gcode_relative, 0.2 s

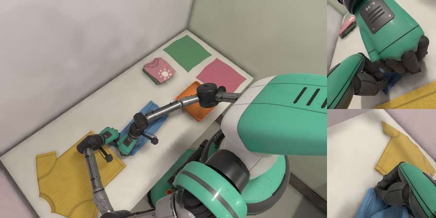R 373 216 18, 0 -1 -100, -6 100 -1, 0, tips 13 44 124, 22 48 125, 3 50 126, -13 47 122, -27 49 109. L 464 233 19, 0 -1 -100, -10 99 -1, 0, tips 14 -43 124, 21 -50 125, 4 -50 126, -12 -47 122, -28 -49 109. Base. Camera 140 344 992, 26 -39 -88, -71 -69 10

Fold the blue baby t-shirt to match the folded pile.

T1 G91 G1 X1.3 Y-1.0 Z5.7 A-0.8 B-0.5 C0.0 S0.0
T2 G91 G1 X0.7 Y-0.3 Z5.3 A-1.1 B0.0 C0.0 S0.0
